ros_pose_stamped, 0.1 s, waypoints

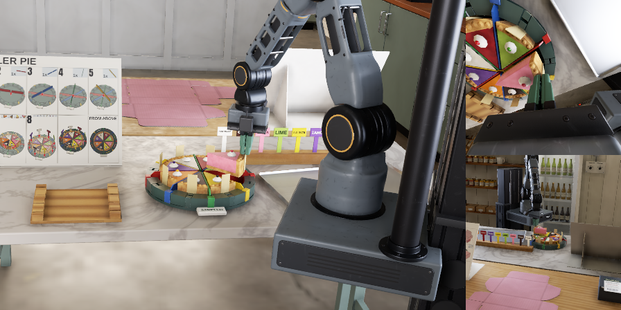R 337 -218 128, 0 0 -100, -100 -10 1, 1. Base. Camera 0 1353 721, 21 -91 -36, -96 -26 8
pose: {position: {x: 0.3369, y: -0.2183, z: 0.1278}, orientation: {x: 0.741, y: -0.672, z: 0.000, w: 0.003}}
gripper: {position: 0.0012}
base: {forward: 0.0000, left: 0.0000, turn_left: 0.000}

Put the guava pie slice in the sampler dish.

pose: {position: {x: 0.3374, y: -0.2176, z: 0.1228}, orientation: {x: 0.740, y: -0.673, z: 0.000, w: 0.002}}
gripper: {position: 0.0004}
